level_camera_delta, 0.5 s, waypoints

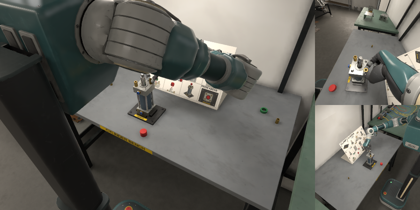R -63 580 805, -32 90 -30, -69 0 72, 1, tips 14 34 124, 16 55 125, 6 45 63, -10 43 56, -22 42 51. Base. Camera 771, -4 67 74, 100 6 0

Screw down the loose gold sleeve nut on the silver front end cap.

R501499499500518499499t509533484i507469482m500500500r500499500l500500500 B500500500
